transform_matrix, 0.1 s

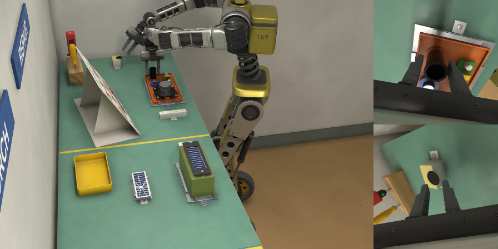R 618 -311 81, 60 21 -77, -73 -25 -64, 24. L 444 -126 54, -1 0 -100, -95 -31 1, 44. Base. Camera 63 1925 1090, 8 -83 -54, -99 -11 1
right matrix: 0.324 -0.728 0.604 0.618 -0.946 -0.246 0.211 -0.311 -0.006 -0.640 -0.769 0.081; gripper: 0.024
left matrix: 0.315 -0.949 -0.008 0.444 -0.949 -0.315 -0.002 -0.126 -0.001 0.009 -1.000 0.054; gripper: 0.044
base: 0.000 0.000 0.000

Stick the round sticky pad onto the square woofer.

right matrix: 0.328 -0.727 0.603 0.624 -0.945 -0.249 0.214 -0.309 -0.006 -0.640 -0.769 0.074
left matrix: 0.315 -0.949 -0.009 0.444 -0.949 -0.315 -0.002 -0.126 -0.001 0.009 -1.000 0.063
